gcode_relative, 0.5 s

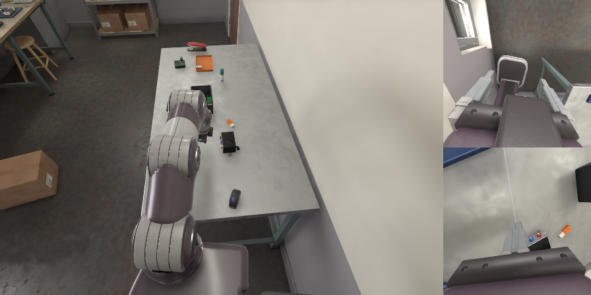R 83 -740 906, 9 -28 -96, -5 -96 28, 0. L 413 -11 1014, 0 0 -100, 0 -100 0, 94. Camera -54 -79 1714, 4 -61 -79, -100 -7 0

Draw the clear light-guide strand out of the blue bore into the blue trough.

T1 G91 G1 X40.6 Y58.3 Z11.7 A6.2 B-1.9 C-18.9 S0.0
T2 G91 G1 X0.4 Y0.2 Z-0.2
